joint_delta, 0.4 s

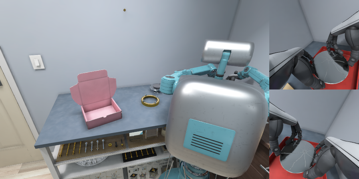R joints 98 19 -76 41 95 -55 4, 751 -134 52, -12 34 -93, 95 30 -1, 49, tips 13 1 124, 14 92 125, 6 40 110. L joints 94 1 -73 54 45 -62 71, 730 -41 52, 6 -35 -93, -99 -16 0, 49, tips 12 -1 124, 14 -91 125, 5 -40 109. Torso joints 163. Base. Camera -650 77 644, 78 40 -48, 45 -89 -1

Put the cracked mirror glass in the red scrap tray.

R479494503486494520490498t502502500i501499500m500500500 L482483498462494537482497t503498500i501502500m500500499 B500500500
